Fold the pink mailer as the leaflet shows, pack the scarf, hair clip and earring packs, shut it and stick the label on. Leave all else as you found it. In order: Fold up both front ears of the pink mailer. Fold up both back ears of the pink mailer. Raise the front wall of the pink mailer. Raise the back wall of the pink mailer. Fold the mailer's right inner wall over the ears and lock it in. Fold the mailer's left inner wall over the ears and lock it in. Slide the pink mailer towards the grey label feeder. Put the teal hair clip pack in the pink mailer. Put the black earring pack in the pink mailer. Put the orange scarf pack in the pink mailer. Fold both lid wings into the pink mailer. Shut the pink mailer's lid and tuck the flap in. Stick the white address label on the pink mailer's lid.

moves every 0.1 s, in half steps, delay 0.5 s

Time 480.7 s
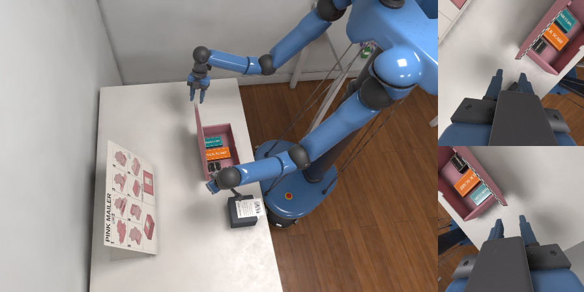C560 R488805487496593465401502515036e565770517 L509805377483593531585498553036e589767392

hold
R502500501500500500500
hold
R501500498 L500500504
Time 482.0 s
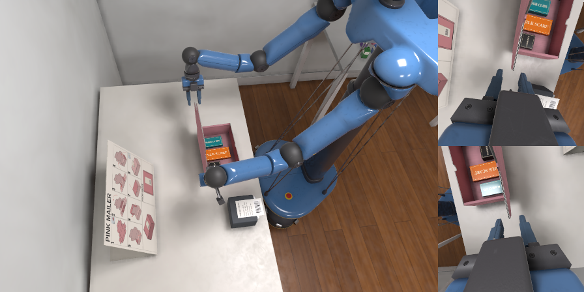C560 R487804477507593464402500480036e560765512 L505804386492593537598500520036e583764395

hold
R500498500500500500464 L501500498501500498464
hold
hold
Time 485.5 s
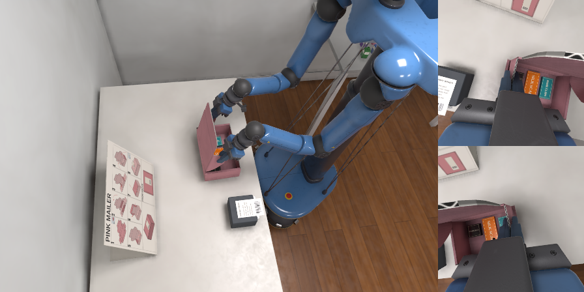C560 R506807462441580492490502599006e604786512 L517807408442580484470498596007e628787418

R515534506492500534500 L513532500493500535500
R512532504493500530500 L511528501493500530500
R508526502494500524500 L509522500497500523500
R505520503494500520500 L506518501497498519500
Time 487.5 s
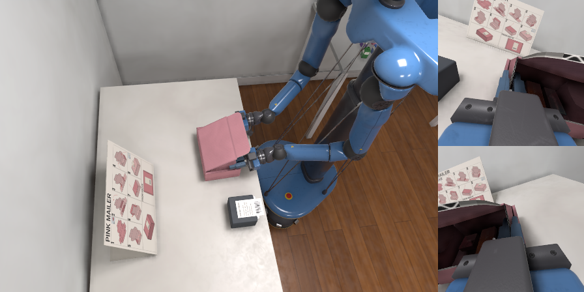C560 R518824464402516485486510599006e625788529 L528824410404516476474489596015e659786416

L550492503
L556490493
L550490467
L541490447
L528478454504496497500
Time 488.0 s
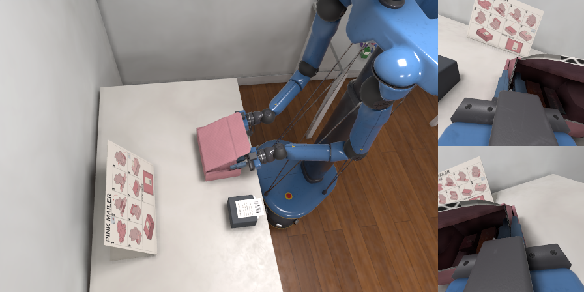C560 R518824464402516485486510599006e625788530 L531823411404516476474489596015e663785415

L515462472507490495500
L510456480509488496500
L512456481509490496500
L503452486510490494500
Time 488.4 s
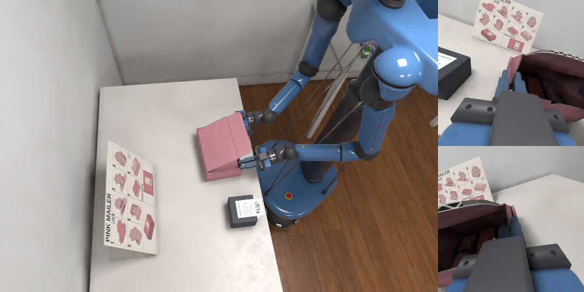C560 R518824464402516485486510599006e625788529 L542821406404516476474489596015e674782417

L489448495511490492500
L481448502512492490500
L477448506513492489500
L459446519518494482500
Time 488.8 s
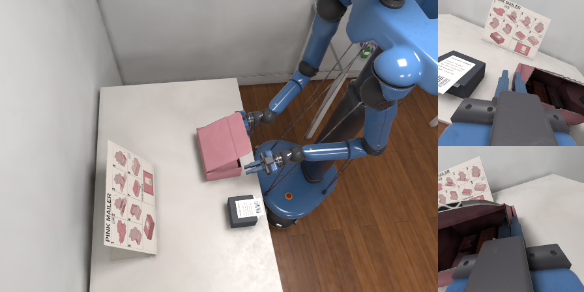C560 R518824464402516485486510599006e625788529 L546813400407520471467485593015e679780419

L434446540523500473500
L420460560525510468500
R499500502 L417480570525516465500
L417500574525522461500
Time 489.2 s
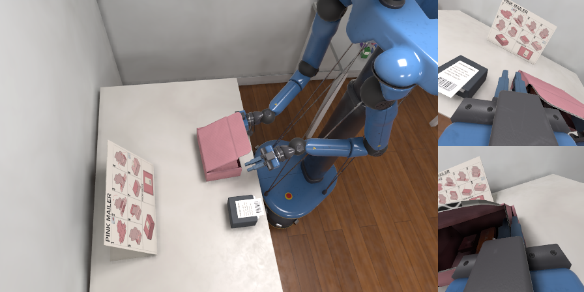C560 R518824464402516485486510599006e625788529 L544802399410529466460479589015e675781417

L422516577526526459500
L429530576526530459500
L437540575528532458500
L445550573529536457500
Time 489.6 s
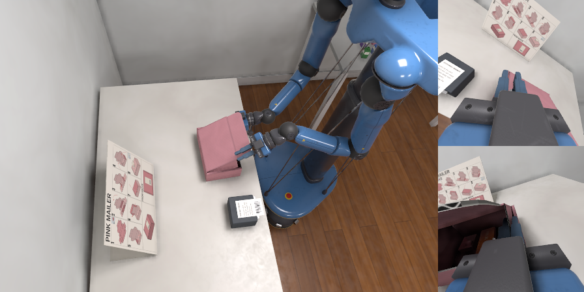C560 R518824464402516485486510599006e625788530 L529792409418551476458473586015e649788417

L454558568528538454500
L468562558527536456500
L479564545526534459500
L490560533522528466500
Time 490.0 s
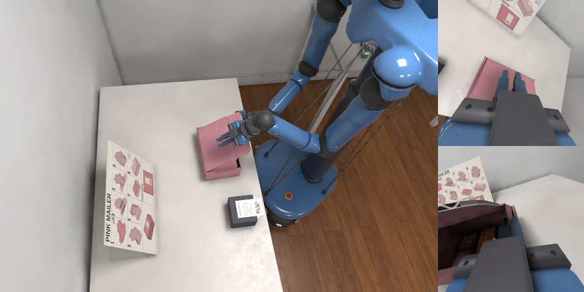C560 R518824464402516485487510599006e625788530 L512796426436576504467468589015e618785419

L497550514512514481500
L502540501
L503526499
L501514498
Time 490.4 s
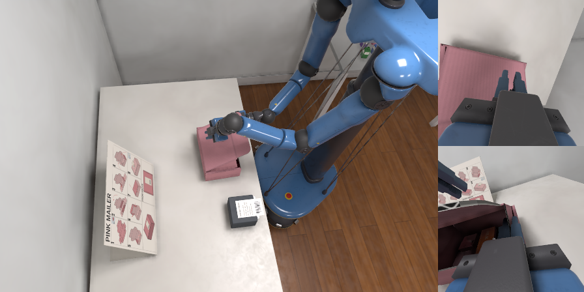C560 R518824464402516485487510599006e625788530 L503809440470589535480458588015e595776418

hold
hold
L500500500
hold
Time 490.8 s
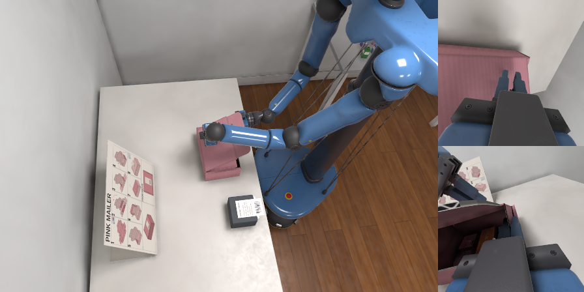C560 R518824464402516485486510599006e625788530 L502819443485588545483453587015e591773418

R500500500500500500530
hold
hold
hold
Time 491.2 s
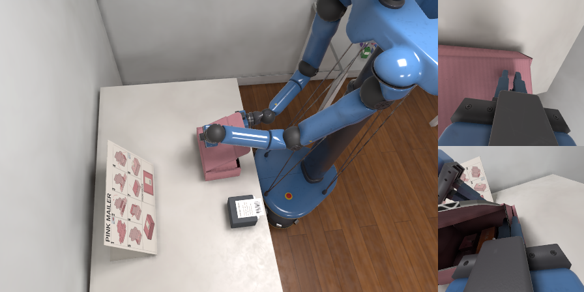C560 R518824464402516485487510599006e625788530 L502820443484588544483453587015e591773418

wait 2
R506498501
R523496503
R538492508
R545490517
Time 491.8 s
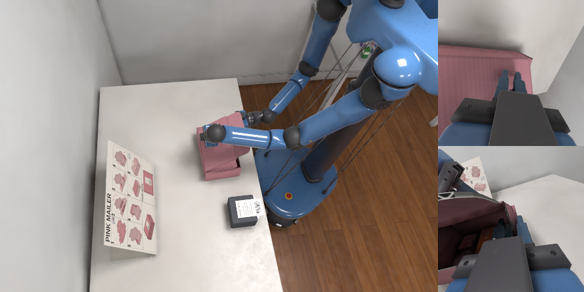C560 R518824465402516485486510599036e625788530 L502820443484588544483453587014e591773418

R544492532
R530494556
R514496561496498494500
R506500541484490478500
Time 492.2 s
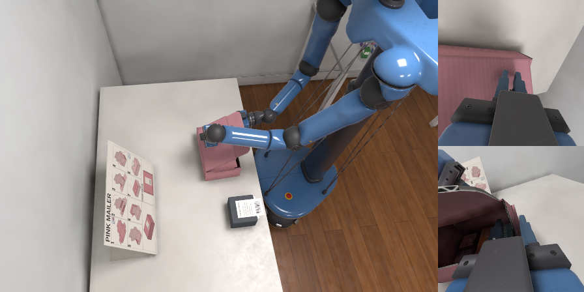C560 R521823465402516485487510599036e627787533 L502820443484588544483453587014e591773418

R502502517477486470500
R502498505481488477500
R502498501486490484500
R501500503486492484500
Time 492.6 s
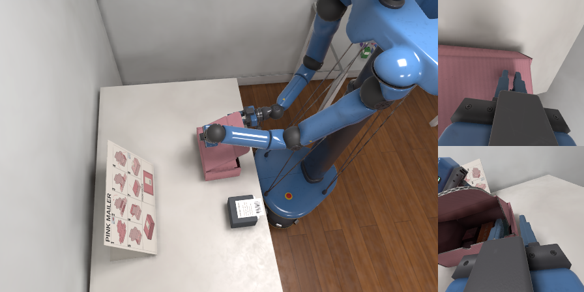C560 R529822474403517485486511598036e636785542 L502820443484588544483453587014e591773418

R502500505487492482500
R503498504489492483500
R500498500488492485500
R500496500488492485500
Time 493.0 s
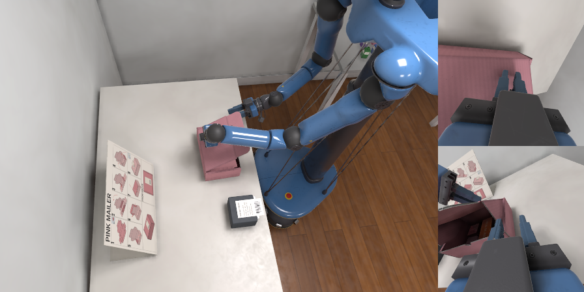C560 R530822478409531473481527594036e644783542 L502820443484588544483453587014e591773418

R500496500489492486500
R500496500488492485500
R500494500482490477500
R501490498479486471500
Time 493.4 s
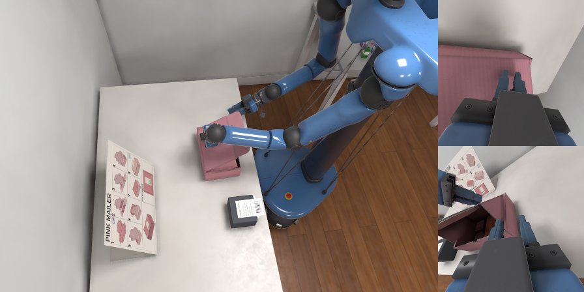C560 R530821479415539464480539590036e648782539 L502820443484588544483453587014e591773418

R501488498475482469500
R499484497472482467500
R500482496471482465500
R500482496472480463500
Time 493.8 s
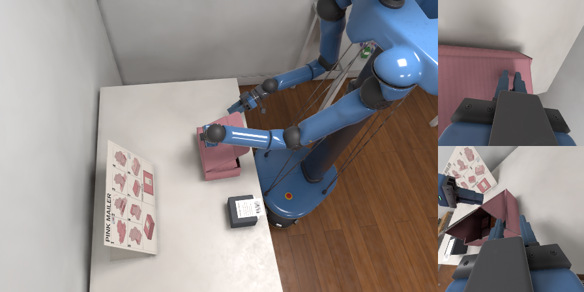C560 R530821480423545455480550584036e648783534 L502820443484588544483453587014e591773418

R500480496474480464500
R500480496474482464500
R502480496472482463500
R502480496472482463500
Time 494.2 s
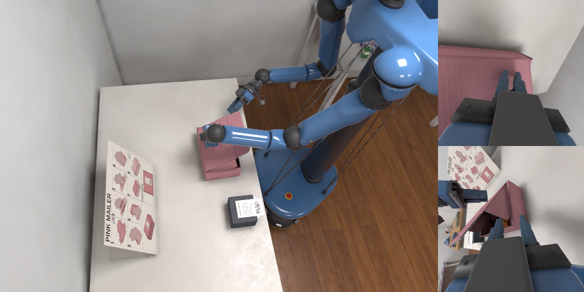C560 R530818479441551437485570570036e642785526 L502820443484588544483453587014e591773418

R501480494474482464500
R503480490474482464500
R503480490472482463500
R502478492471480465500
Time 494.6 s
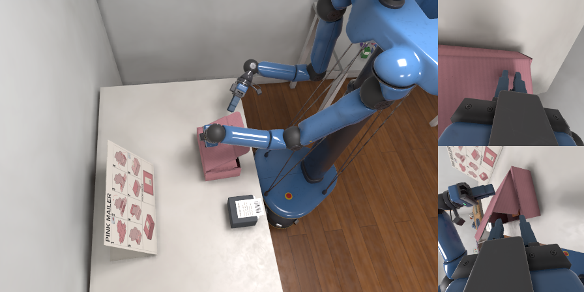C560 R530813478466548419498586552036e628788523 L502820443484588544483453587014e591773418

R503480490473480466500
R505484487474482464500
R507486486472482463500
R507486486472482463500
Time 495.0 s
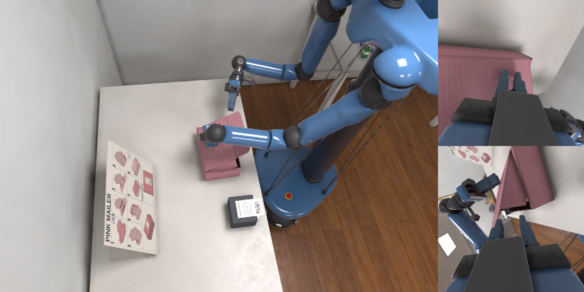C560 R530809477490535407518593533036e614788524 L502820443484588544483453587014e591773418

R503490490482488475500
hold
R500498500498500499500
hold
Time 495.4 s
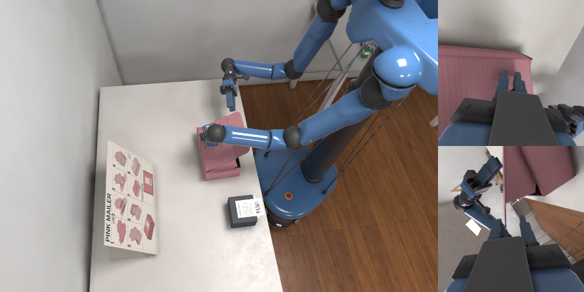C560 R531805474511514402540590517036e602786525 L502820443484588544483453587014e591773418

hold
R501498494
R501496485501500498500
R505496473
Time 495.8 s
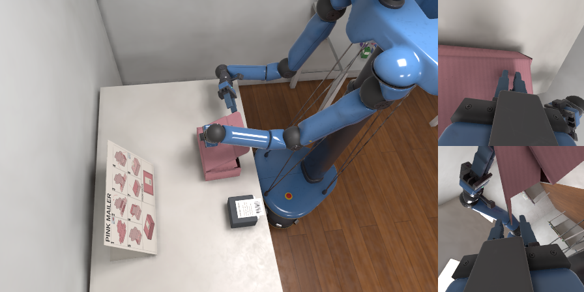C560 R532803473519500402552585510036e598785525 L502820443484588544483453587014e591773418

R508498462501500498500
R509500460
R508500463
R506500476
R502500492
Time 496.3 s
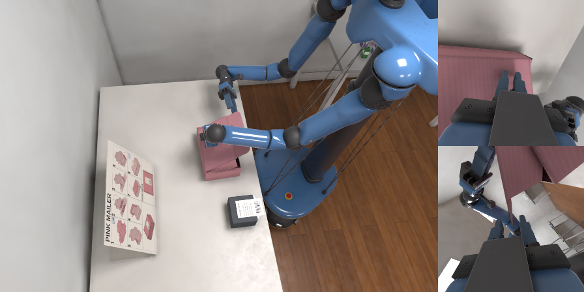C560 R532802470519500402553584510036e599786524 L502820443484588544483453587014e591773418

hold
hold
R500500500500500500464
hold
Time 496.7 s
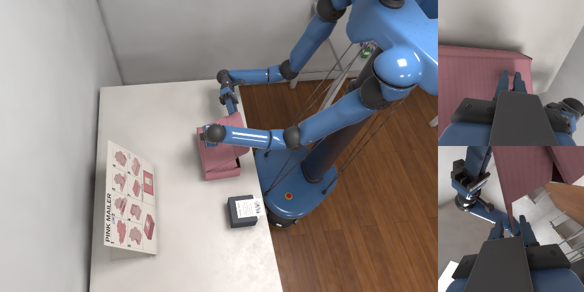C560 R534802462520500402553584511036e600786523 L502820443484588544483453587014e591773418

L500502500
hold
hold
hold
hold
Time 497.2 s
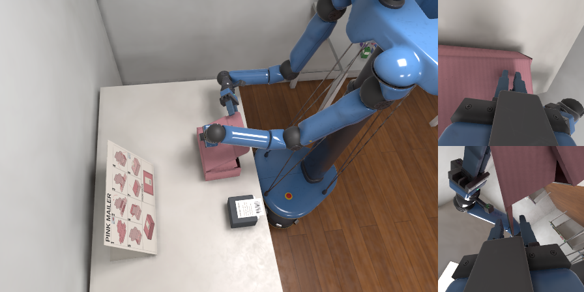C560 R534802462519500402553584511036e600786523 L502820443484588544483453587014e591773418

hold
hold
R504508502497498519500
R510522503492498546500 L500502500
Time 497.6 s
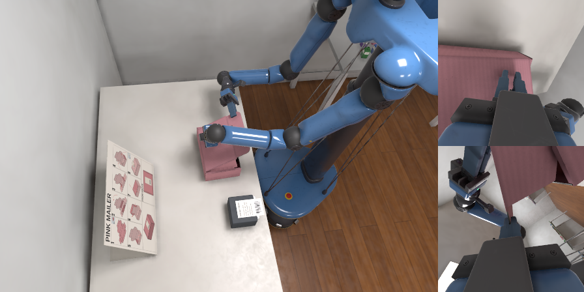C560 R534802462519500402553584510002e600786523 L502820443484588544483453587014e591773418

R513528502489500560500 L502504501
R511526501488500563500
R504524500487500565500
R502524501487500565500
R498522499489500566500
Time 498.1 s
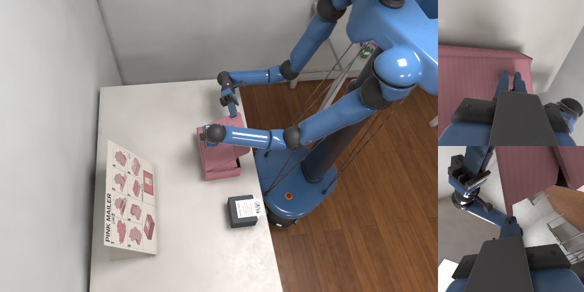C560 R535805462520500402538592508002e601786523 L502820443484588544483453587014e591773418

R496522498489500566500
R492520498489500566500 L500500500
R490518497487500565500
R488516496487500565500
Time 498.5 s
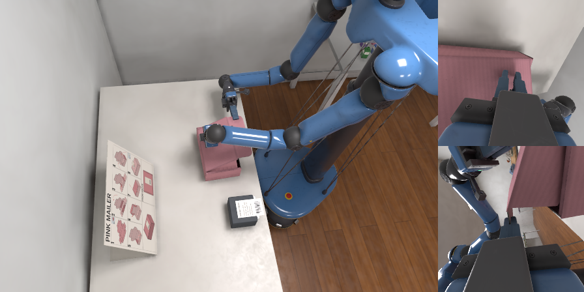C560 R536810462520500402492600498002e601786523 L502821443484588544483454587014e591773418

R487514495489500566500
R486512497489500566500
R484510496488500563500
R492504498496500529500
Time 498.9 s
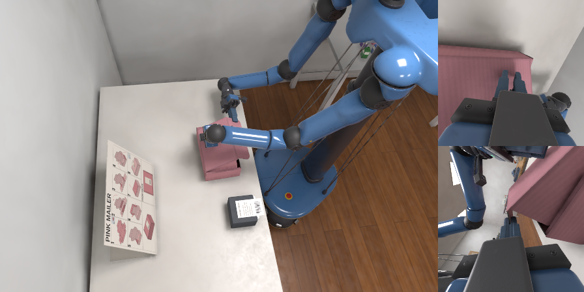C560 R535815462520499402446583488002e597785523 L502821443484588544483454587014e591773418

R504494500506500485500
R514490503509500460500
R514490503511500452500
R513488502511500452500
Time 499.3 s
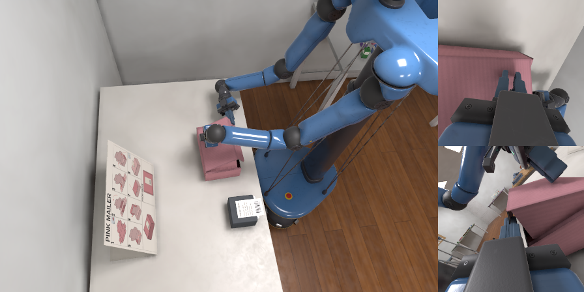C560 R531818461520499402414547482002e591784522 L502821443484588544483453587014e591773418

R510486503511500452500
R508484502511500452500
R508486502511500452500
R506490501508500466500
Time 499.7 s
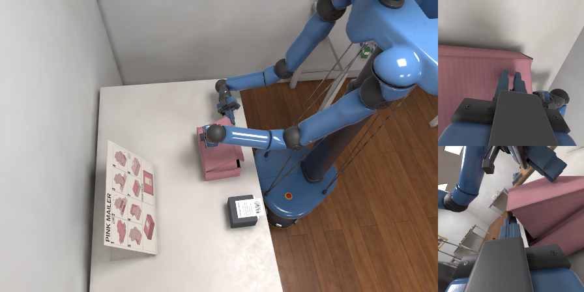C560 R533816462519500402427567485002e595785522 L502821443484588544483453587014e591773418

hold
R500500500501498498500
hold
hold
